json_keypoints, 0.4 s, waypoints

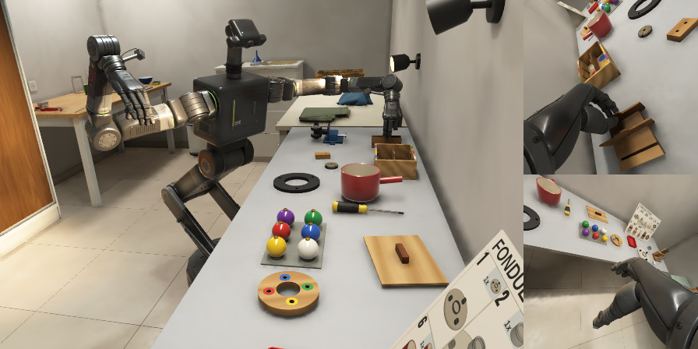R 224 -535 1082, 0 0 -100, 100 0 0, 96, tips 15 -12 123, 21 106 124, 4 106 125, -13 107 122, -28 104 102. L 515 440 847, 0 0 -100, -49 87 0, 2, tips 15 -38 125, 24 -56 126, 6 -55 125, -10 -40 66, -21 -39 59. Base. Camera 1262 -1108 1316, -65 67 -35, 73 68 -5
{"right": {"points": [223.3, -534.4, 1201.9, 165.7, -534.9, 1081.7, 281.7, -534.9, 1082.1], "thumb": [14.9, -12.0, 123.1], "index": [21.1, 105.6, 124.2], "middle": [3.9, 106.3, 125.3], "ring": [-12.5, 106.7, 121.6], "little": [-28.1, 104.4, 102.2]}, "left": {"points": [515.1, 440.0, 966.6, 509.8, 449.7, 846.6, 520.7, 430.2, 846.6], "thumb": [14.9, -38.1, 124.6], "index": [24.1, -55.6, 125.7], "middle": [6.4, -55.2, 125.4], "ring": [-10.1, -40.0, 66.0], "little": [-21.5, -38.6, 59.4]}, "base": [0.0, 0.0, 0.000]}

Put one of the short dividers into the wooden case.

{"right": {"points": [224.0, -535.3, 1201.7, 165.8, -535.2, 1081.8, 281.8, -535.2, 1081.6]}, "left": {"points": [515.3, 439.8, 978.7, 510.5, 448.5, 858.7, 520.3, 431.1, 858.7], "thumb": [15.8, -50.3, 120.4], "index": [22.6, -49.5, 123.3], "middle": [5.6, -50.4, 123.1], "ring": [-10.1, -40.0, 63.0], "little": [-20.5, -39.6, 57.4]}, "base": [0.1, -0.2, 0.000]}
